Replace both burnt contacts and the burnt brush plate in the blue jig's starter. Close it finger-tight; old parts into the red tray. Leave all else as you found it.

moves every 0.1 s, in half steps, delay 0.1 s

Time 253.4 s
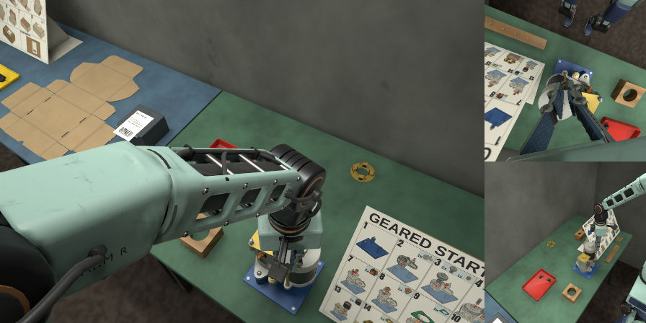C552 R505663314500600500400500500009e457538264

hold
R500500500500492500500
R500500500500458500500
R500500500500420500500
R500500500500396500500
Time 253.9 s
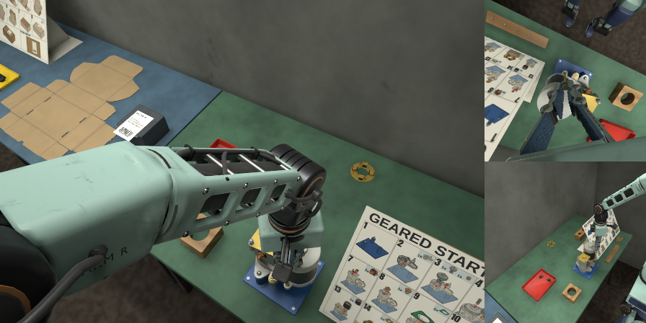C552 R505663314500600500402500478009e457538264

R500500500502386501500
R500500500502380501500
R500500500500382500500
R502500501500382500500
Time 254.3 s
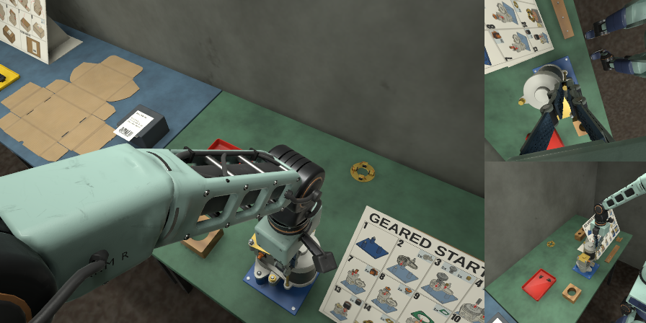C552 R505662314500600500452500412009e458538263

R502500501499380502500
R502500501499378502500
R502500501500380500500
R502498501502382501500
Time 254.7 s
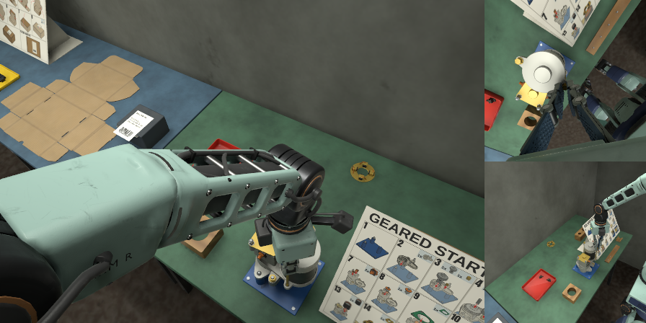C552 R505662314500600500529500404009e458538263

R502498501501380503500
R501498503500380500500
R499500502500382500500
R499498502502382501500
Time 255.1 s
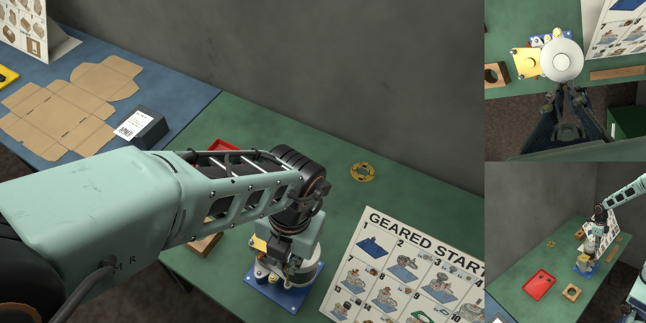C552 R505662313500600500596500474009e459538262

R499498502502382501500
R499498502502380501500
R499498502500380500500
R499498502500382500500
